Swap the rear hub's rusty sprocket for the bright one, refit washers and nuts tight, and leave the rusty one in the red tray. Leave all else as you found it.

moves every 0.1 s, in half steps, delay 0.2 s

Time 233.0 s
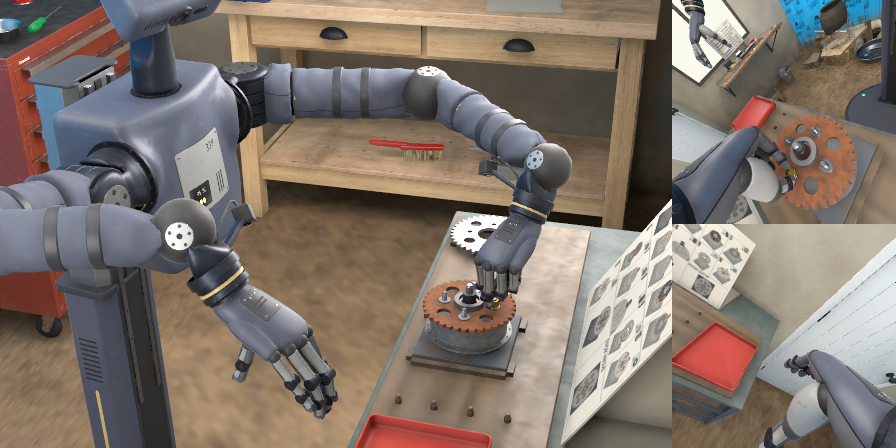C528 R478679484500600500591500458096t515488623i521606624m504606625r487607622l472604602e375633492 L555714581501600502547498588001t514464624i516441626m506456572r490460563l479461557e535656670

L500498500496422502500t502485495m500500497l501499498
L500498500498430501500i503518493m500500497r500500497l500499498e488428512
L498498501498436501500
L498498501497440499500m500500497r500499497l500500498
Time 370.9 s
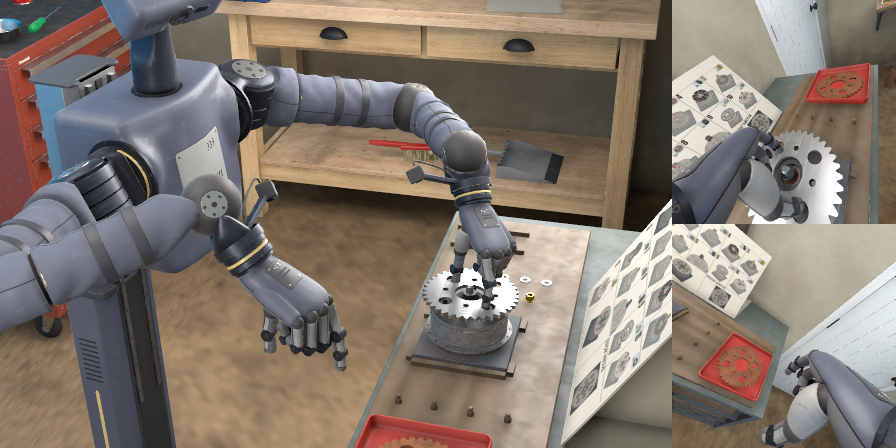C528 R484680502500600500591500458056t515499625i515595626m506544574r490540565l478539559e387650485 L546713584483598489453501588046t515495625i514413626m506455562r490457556l478458550e530676690

hold
hold
hold
hold
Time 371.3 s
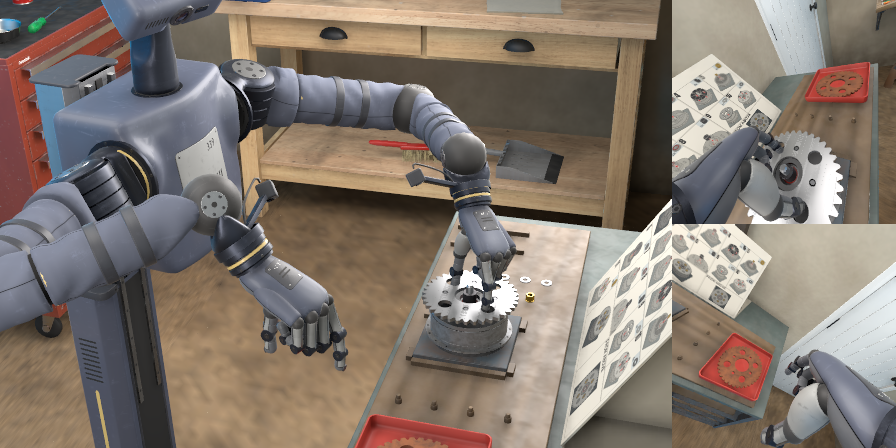C528 R484680502500600500591500458056t515499625i515595626m506544574r490540565l478539559e387650485 L546713584483598489453501588046t515495625i514413626m506455562r490457556l478458550e530677690

hold
hold
L500496500t502462494
L500498500
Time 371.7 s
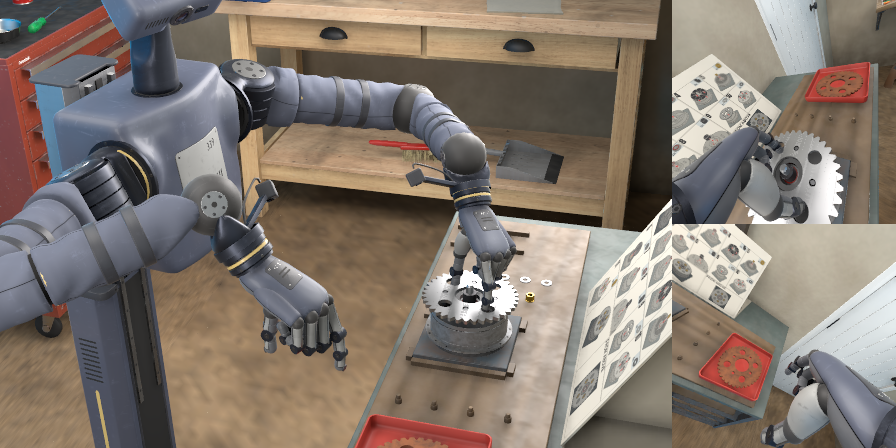C528 R484680502500600500591500458056t515499625i515595626m506544574r490540565l478539559e387650485 L546713584483598489453501588046t515495625i514413626m506455562r490457556l478458550e530677690

L498502501
L498506501
L500506500
L500504500
L498504501
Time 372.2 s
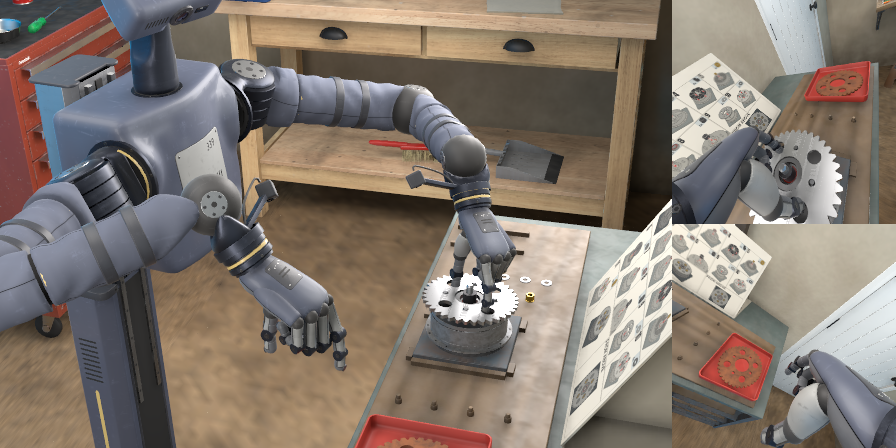C528 R484680502500600500591500458056t515499625i515595626m506544574r490540565l478539559e387650485 L546715584483598489453501588046t514494625i514413626m506455562r490457556l478458550e530677690

L499502503
hold
L500496500
hold
